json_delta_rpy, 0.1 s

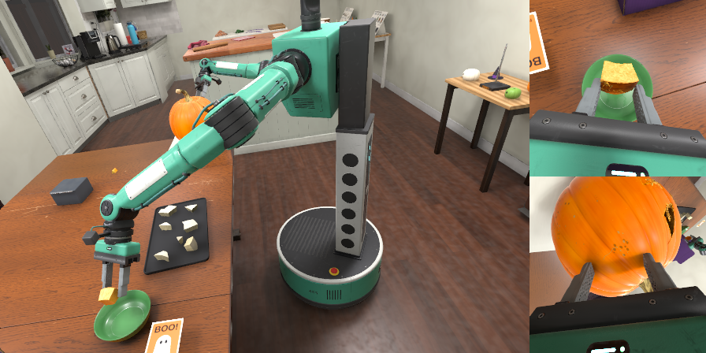R 767 -144 1003, -13 76 -64, -87 23 44, 71. L 293 937 892, -12 59 -80, 99 8 -9, 45. Base. Camera -325 1177 1489, 42 -73 -54, -90 -42 -12

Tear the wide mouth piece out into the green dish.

{"right": {"position": {"x": 0.0, "y": 0.4, "z": 0.0}}, "left": {"position": {"x": -0.1, "y": 4.1, "z": -10.8}, "rotation": {"roll": 0.6, "pitch": -0.4, "yaw": -0.4}, "grip": 0.39}}
